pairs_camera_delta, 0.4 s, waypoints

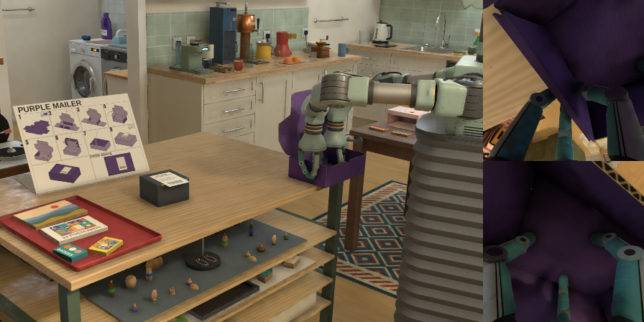R 336 29 2199, -3 96 29, -69 19 -70, 98, tips 0 -57 147, 49 28 146, -49 28 146. L 240 46 2062, -3 95 30, 68 -20 71, 8, tips 0 26 144, 5 2 148, -5 2 148. Base. Camera 1587, 3 -95 -30

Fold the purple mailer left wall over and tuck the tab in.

R: position x=+2 y=+15 z=+6 rotation rx=+0.5 ry=+0.2 rz=-0.3 grip=+2 thumb thumb_x=+0 thumb_y=+4 thumb_z=+0 index index_x=+2 index_y=+4 index_z=+1 middle middle_x=-4 middle_y=+1 middle_z=+1 | L: position x=+1 y=-8 z=+2 rotation rx=+0.5 ry=+0.3 rz=-0.2 grip=+29 thumb thumb_x=+0 thumb_y=-17 thumb_z=-7 index index_x=-35 index_y=+16 index_z=-32 middle middle_x=+34 middle_y=+16 middle_z=-31 | base forward=+0 left=+0 turn_left=+0.0
